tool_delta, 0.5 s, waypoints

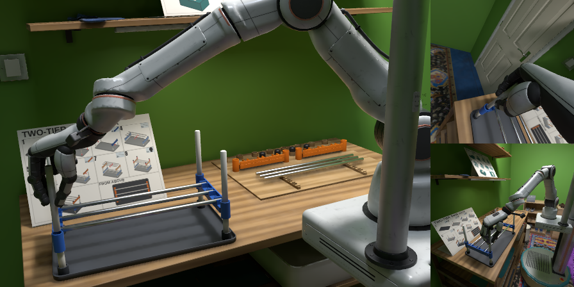R -383 397 936, -16 98 8, -92 -18 34, 6, tips 22 53 176, 33 81 177, 9 79 178, -14 61 80, -31 60 72. Base. Camera 602, -1 29 96, 100 4 0

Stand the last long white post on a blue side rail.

R502495527501499500494t501506499i499495498m500499500r500500500l501499501 B500500500
